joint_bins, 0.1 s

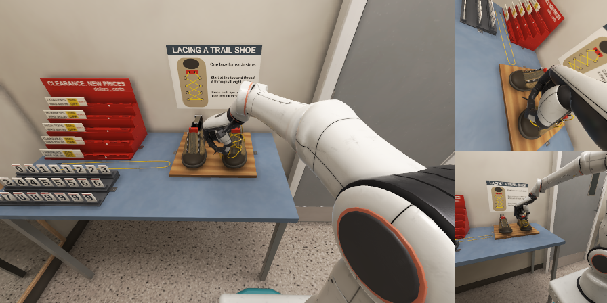R joints -13 -1 104 13 51 -65, 588 205 136, 10 -4 -99, 65 76 3, 0, tips 24 58 154, 26 75 156, 9 64 90, -15 60 80, -31 60 72. Torso joints 309. Base. Camera 27 158 587, 78 1 -63, 2 -100 0

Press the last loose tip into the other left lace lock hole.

120 126 128 102 117 155 0 128 128 128 128 128 128 128 128 128 128 128 128 128 128 128 128 128 128 128
